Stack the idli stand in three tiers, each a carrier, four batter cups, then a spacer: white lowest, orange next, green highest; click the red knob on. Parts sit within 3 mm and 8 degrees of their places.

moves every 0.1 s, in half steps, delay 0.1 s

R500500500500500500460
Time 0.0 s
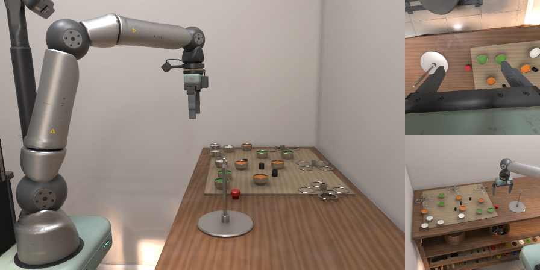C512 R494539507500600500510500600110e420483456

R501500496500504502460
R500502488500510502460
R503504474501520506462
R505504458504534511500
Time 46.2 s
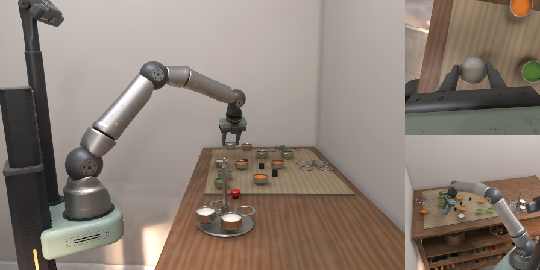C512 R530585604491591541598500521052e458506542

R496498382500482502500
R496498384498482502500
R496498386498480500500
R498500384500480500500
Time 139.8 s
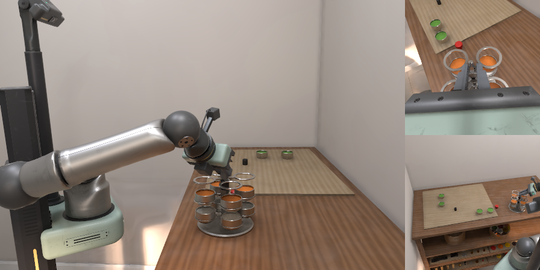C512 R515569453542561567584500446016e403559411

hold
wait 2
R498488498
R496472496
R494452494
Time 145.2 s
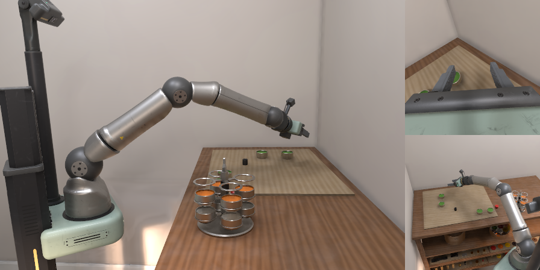C512 R599570582560542568573507432068e481520512

R478522561484486505500e500514556
R480518553486488505500e496512550
R480514543488490504500
R483512535488492504500
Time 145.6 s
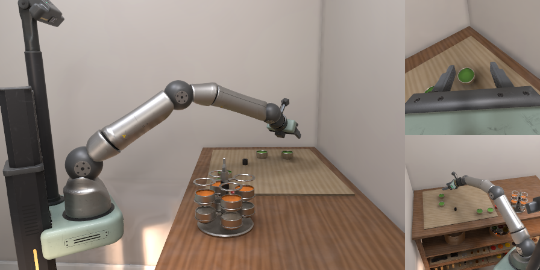C512 R594575595551552569579503439068e481523525

R487508526490494502500
R491504520494496502500
R496502510
R498500502498500500500
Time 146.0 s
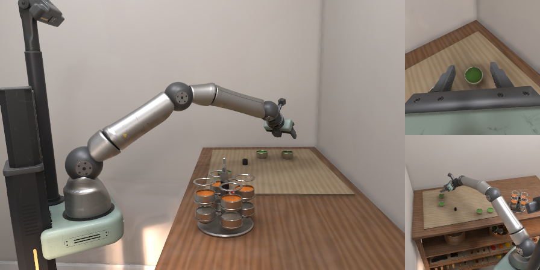C512 R591576600547557567582500442068e480524531

hold
hold
R502502502
R506510508
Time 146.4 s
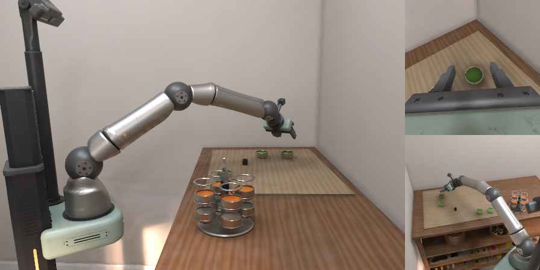C512 R591576600548557567581500442068e480524531

R509522514
R513544521
R517560523
R511568516
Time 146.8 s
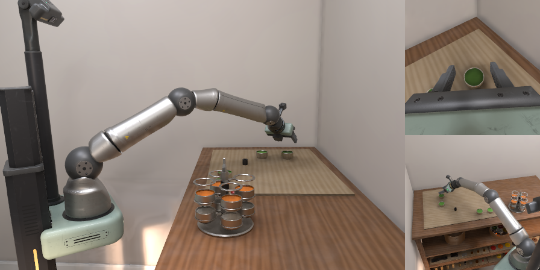C512 R594584604547558567582500442068e482529533

R504560504
R500544498
R500528500
R500514500
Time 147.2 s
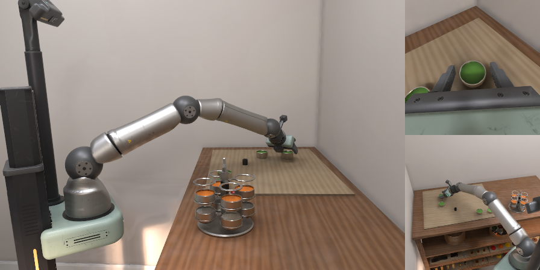C512 R595595605547557567582500442068e486536534

hold
hold
R500500500500500500475
hold
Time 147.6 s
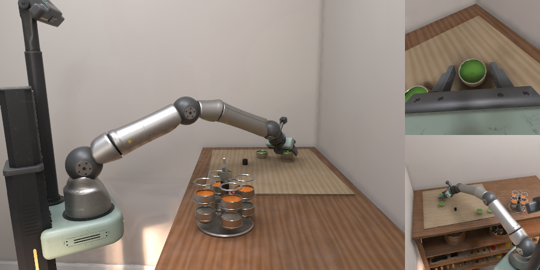C512 R595596605548557567581500442068e486537534

hold
hold
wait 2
R500486500
R498470498
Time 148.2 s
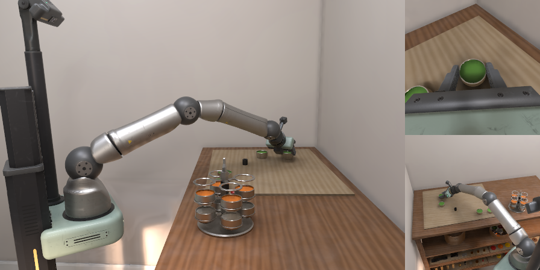C512 R595596605547557567582500442052e486537534

R489452486
R475446467
R456446438
R441456414
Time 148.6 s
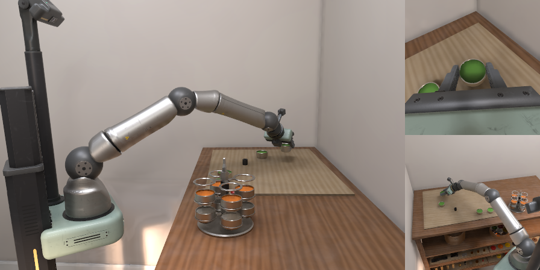C512 R591586600548557567581500442052e483529531

R432466401
R428474401
R428476401
R428476399
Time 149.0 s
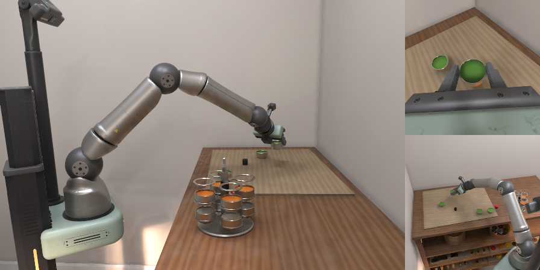C512 R575578578548557566581499442052e471509515

R428476399
R430476399
R430476399
R430476399
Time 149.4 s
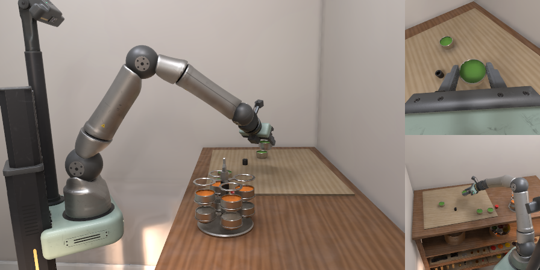C512 R559573556548557566581499442052e456496502

R430476399
R430476399
R430474399
R430474399
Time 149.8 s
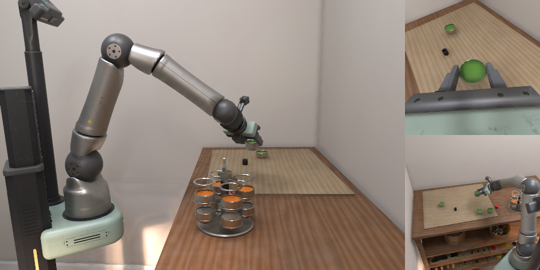C512 R543567533548557566581499442052e440487497

R430476397
R430476397
R430476399
R430474399
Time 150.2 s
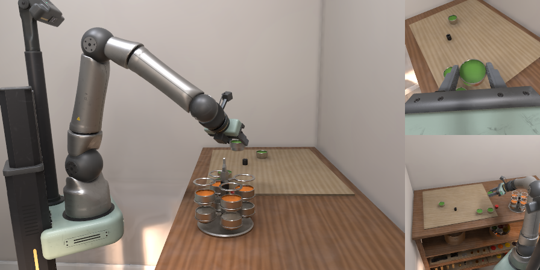C512 R528562511548557566581499442052e426483496

R430476397
R432478395
R436480392
R442484388
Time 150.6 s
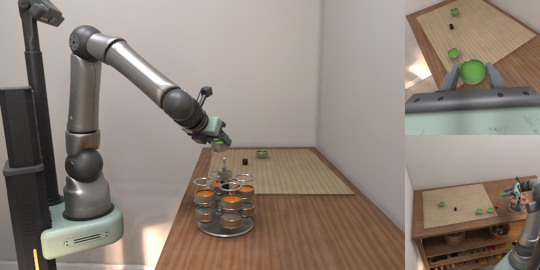C512 R512556488548557567581500442052e418481495

R450492384
R458500382
R474508391
R489516406
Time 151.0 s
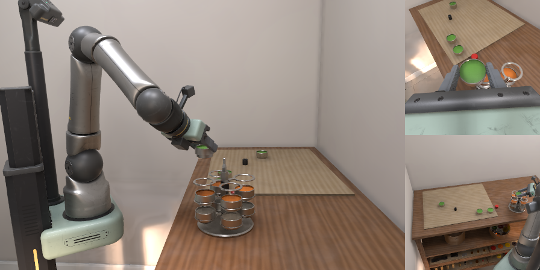C512 R501555460548557567581500442052e422483486

R500516434
R505512460
R505506482
hold
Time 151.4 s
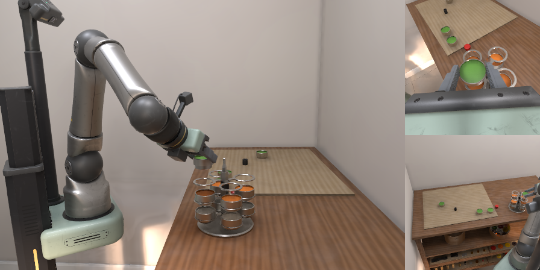C512 R502558450547557567582500442052e427486479

hold
R500514500
R500530500
R502538500
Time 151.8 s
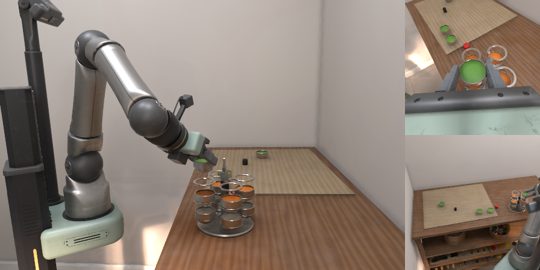C512 R502560450547557567582500442052e428487478

R500538500
R500532500
R500524498500500500510
R500514500
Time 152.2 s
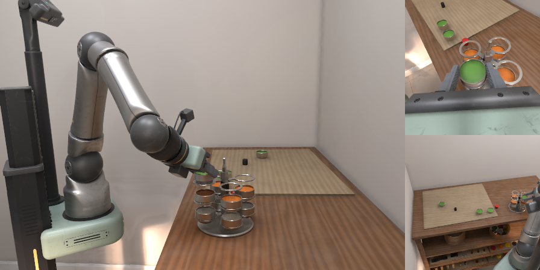C512 R502568450548557567582500442052e430488476

R500504500
hold
hold
hold
R498486498
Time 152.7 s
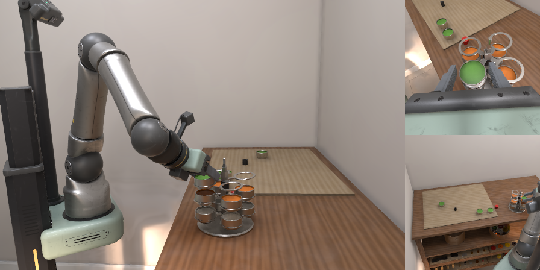C512 R502569450547557567582500442062e431489475

R494472496
R490462498
R490460508498500502500
R493476532
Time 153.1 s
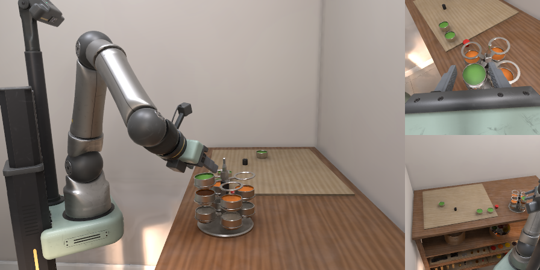C512 R500563449547558567581500442062e429487477

R500496556496498504500
R517508583494496504500
R528512603492496506506
R538514611492496506500
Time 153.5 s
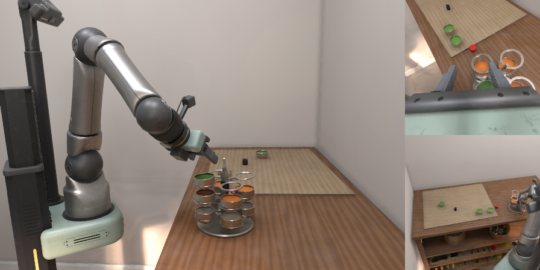C512 R502562464545561565583500444062e424484485

R544516612492496506500
R548518612490496506500
R548516612490496506500
R548516610492496506500
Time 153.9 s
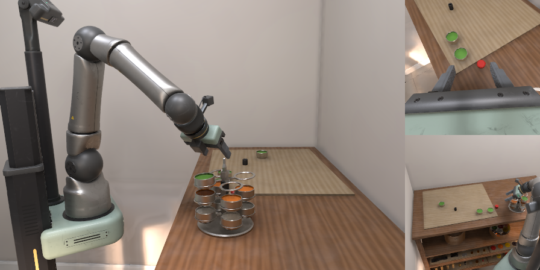C512 R512566490539568562584500446068e421482494

R550516608492496506500
R550516610492496506500
R550516612492496504500
R552518610490496504500
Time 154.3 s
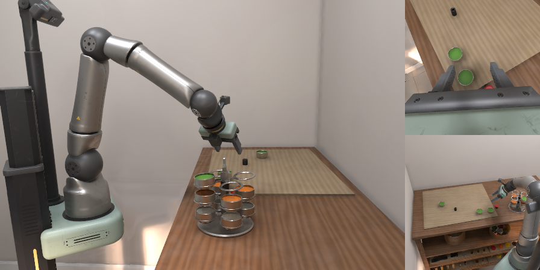C512 R523569515534574558586501449068e425482498

R550516610490496506500
R550516610492496506500e552516514
R550516610492496504500
R550516608492496504500
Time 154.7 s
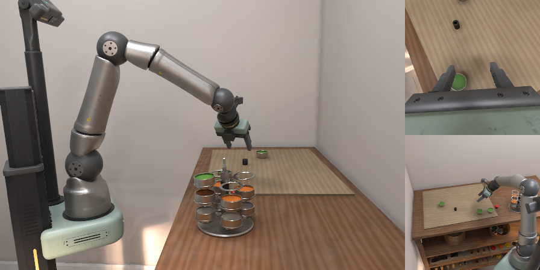C512 R535573539529579554588501452068e435485502

R550518610490496504500
R552518610490496504500
R550516610492496504500
R550516610492496504500
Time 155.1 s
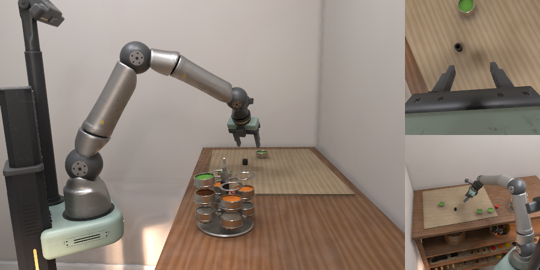C512 R546577564524584549589500455068e450492511

R550518608492496504500
R550518610490496504500
R550516608490496504500
R544516600492496504500
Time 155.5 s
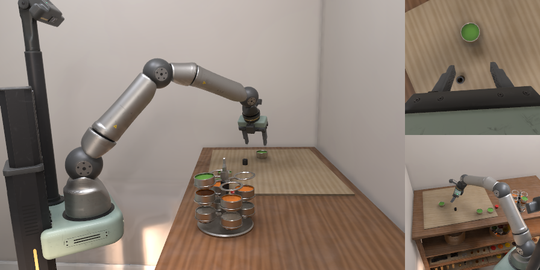C512 R557581589519588543591500458068e464505526

R539512581494498502500
R528506559496498500500
R517504537
R509502514500500500500
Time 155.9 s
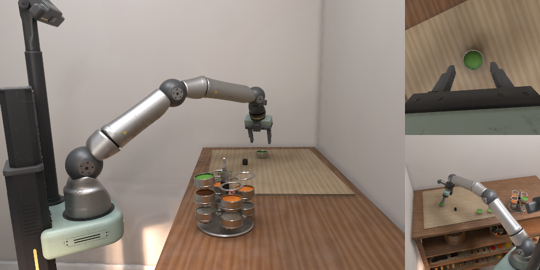C512 R565584605517591539592500460068e474522540

R502500504
hold
hold
R504512506
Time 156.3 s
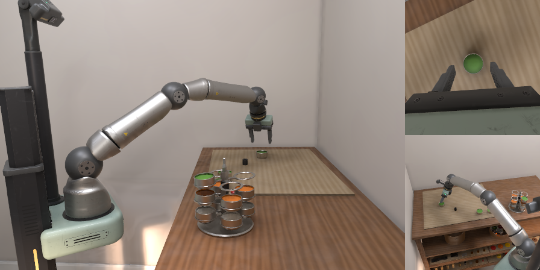C512 R565584607517591539592500460068e475525542

R507528514
R505548514
R504556510
R502546504
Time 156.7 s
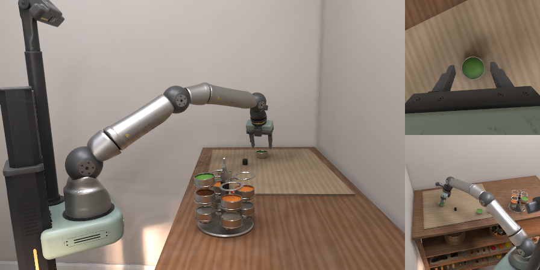C512 R566591609517591539592500460068e477528544

R500532502
R500514500
hold
hold
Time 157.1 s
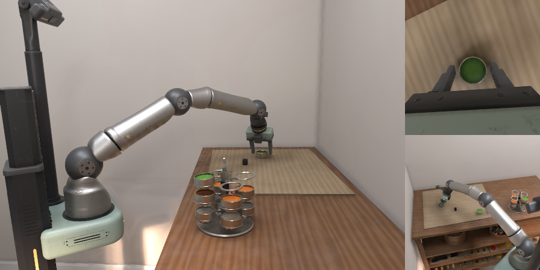C512 R566597609517591539592500460068e478530544

R500500500500500500475
hold
hold
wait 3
R500488500
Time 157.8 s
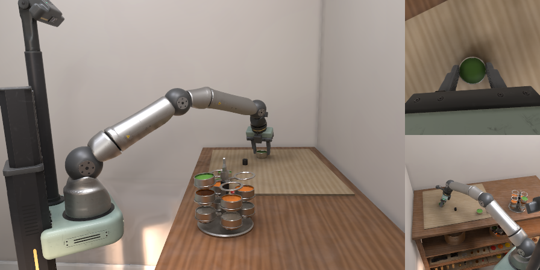C512 R566597609517591539592500460051e478530544

R498472496
R495452482
R493442460500498500500
R487446425500494500500
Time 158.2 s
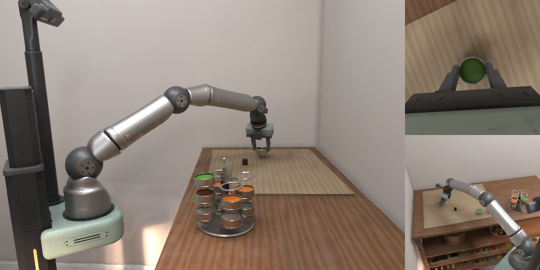C512 R566591608517591539592500460051e477527543

R480458399500492500500
R476466385500492500500
R476474383500492500500e473440425
R476476381500492502500
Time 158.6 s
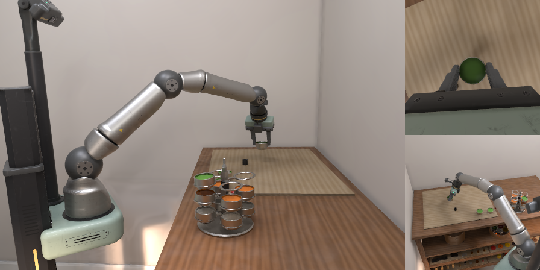C512 R562581587515590540594500465051e471512530

R476474381498492502500
R476474383498492502500
R476474381500492500500
R476476381500492500500
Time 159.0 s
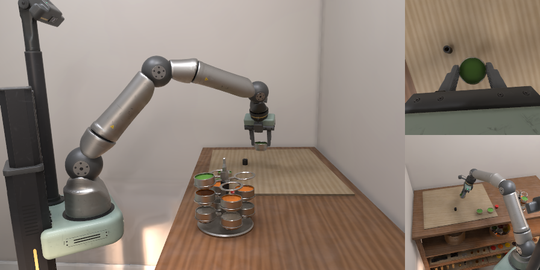C512 R557576561512591540596500471051e464502515

R476476383500492500500
R476476381500492502500
R476474381500492502500
R476474381500492500500
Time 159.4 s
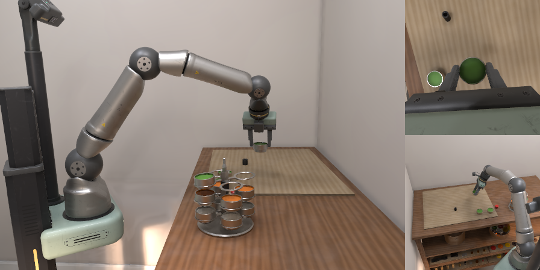C512 R551570534510591541597500477051e457496504

R476476381500492500500
R476476381498492500500
R478476383498492500500
R476474381500492502500
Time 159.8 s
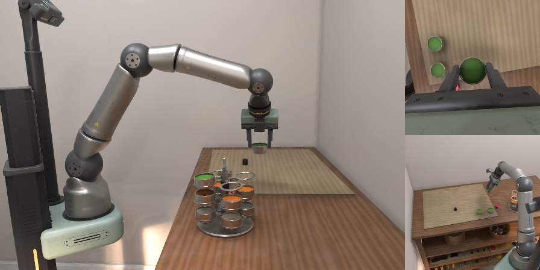C512 R546565507508591542598500483051e453494495

R476476379500492502500
R476476381500492500500
R474478383500492500500e500512450
R468482383500492500500
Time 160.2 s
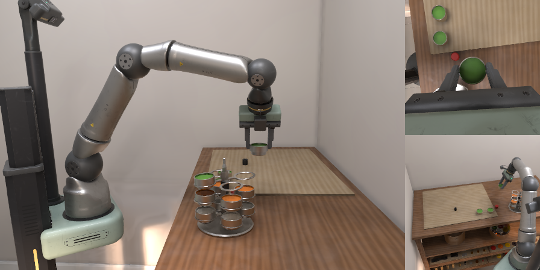C512 R540559480505591542599500489051e453496486

R460484384500492500500
R452492390500492500500
R444498396500492500500
R437508416500492500500
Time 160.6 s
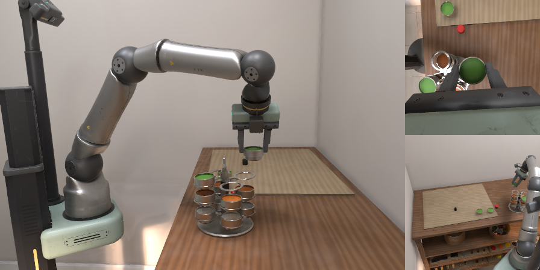C512 R532556454502591542600500495051e452498475

R436516438500492502500
R449514464
R467512483498498500500
R484506493
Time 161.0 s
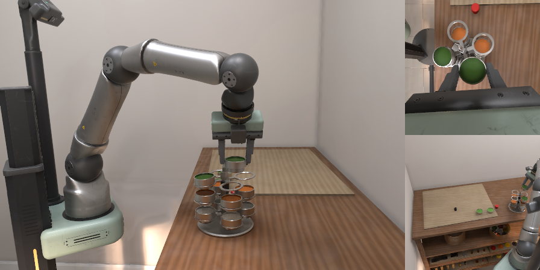C512 R519558440500590543600500500051e448498470

hold
hold
hold
R502514502
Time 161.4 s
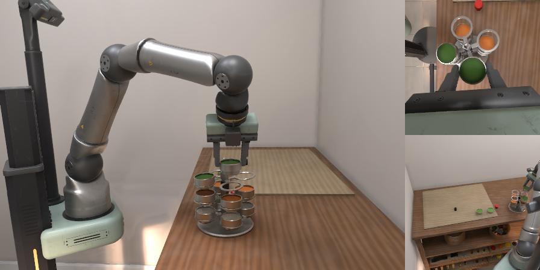C512 R516559439500591542600500501051e446497471

R502528504
R500536504
R500538500
R500534500
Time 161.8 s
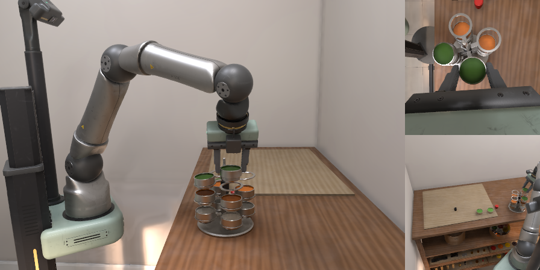C512 R517564439500591542600500501051e447497471

R500524500500500500511
R500512500
hold
hold
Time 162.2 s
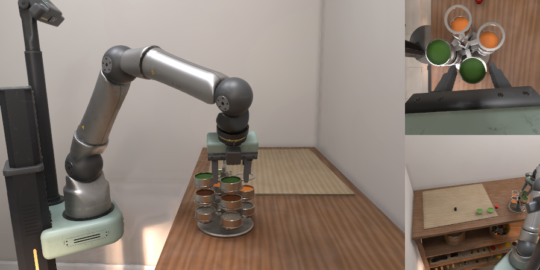C512 R517570439500591542600500501062e448498470

hold
hold
R500488500
R500474502500498500500
R496462512502492500500
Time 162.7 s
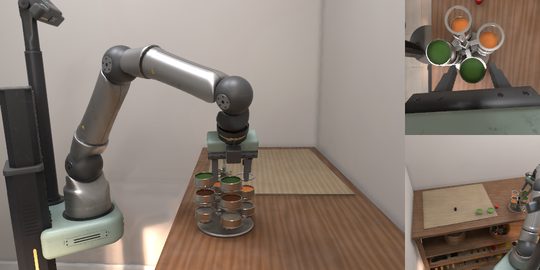C512 R517568439500591542600500501062e448498470

R491458524502484500500
R484468545502472500500
R480482563504460502505
R479494573504452502500
